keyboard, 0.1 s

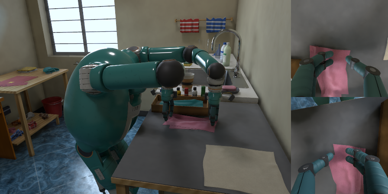R 90 481 1022, 0 100 2, 34 -2 94, 30, tips 0 -24 145, 12 23 146, -12 23 146. L 295 477 952, 2 100 4, -33 5 -94, 30, tips 0 24 145, 12 -23 146, -12 -23 147. Base. Camera 524, -1 35 94, 100 4 0

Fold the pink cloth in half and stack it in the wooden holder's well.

R> d1 f5 w3 e1 L> f5 e1 z2
